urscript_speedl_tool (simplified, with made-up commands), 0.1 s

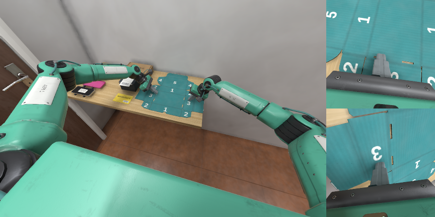R 189 567 546, -36 89 28, -88 -42 22, 0. L -53 566 615, 65 75 -8, -24 11 -96, 0. Base. Head 15 51. Camera 584, 0 78 63, 100 0 0

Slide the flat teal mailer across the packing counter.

right: speedl(in_tool([0.087, -0.024, -0.030, 0.00, 0.00, 0.00]), a=5)
right: rq_move(254)
left: speedl(in_tool([0.031, 0.094, 0.005, 0.00, 0.00, 0.00]), a=5)
left: rq_move(254)
set_base([0.000, 0.000, 0.00])
set_head([0.00, 0.00])
